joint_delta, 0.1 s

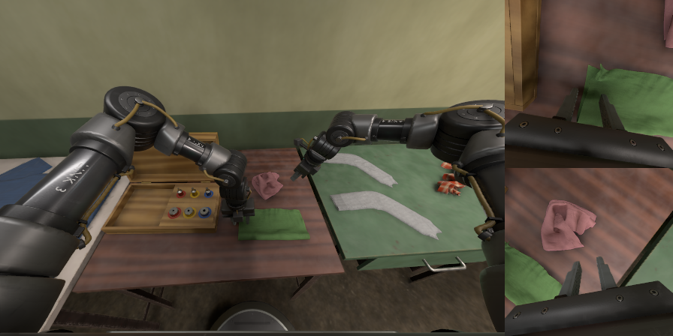R joints 97 30 -115 90 -49 3 -80, 619 -186 100, 22 27 -94, 78 -62 0, 29. L joints 98 1 -127 104 -50 -1 12, 447 44 27, 0 -5 -100, 4 -100 5, 40. Torso joints 753. Base. Head 0 45. Camera 132 0 631, 71 0 -71, 0 -100 0

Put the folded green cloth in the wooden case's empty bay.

R496500499499503497498500 L461510516480482476475500 T505 B500500500 E501500
